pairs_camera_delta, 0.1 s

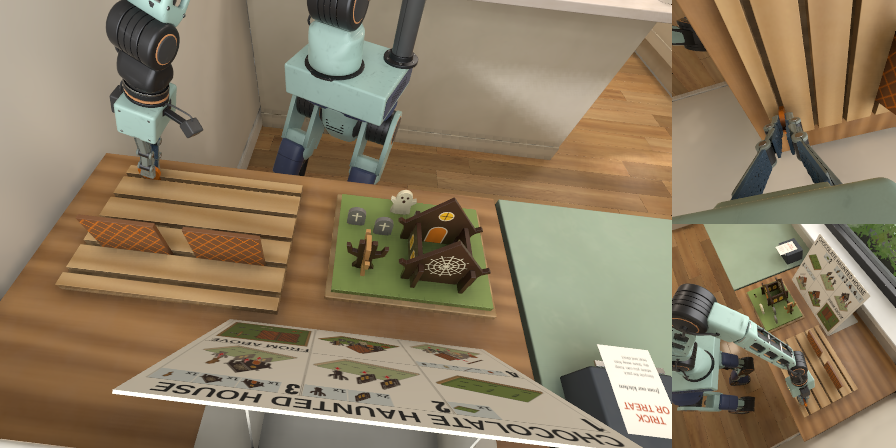R -372 -116 680, -39 50 77, -10 81 -58, 7. Camera 545, 7 -58 -81

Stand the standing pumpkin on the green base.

position x=+1 y=-3 z=-5 grip=-7
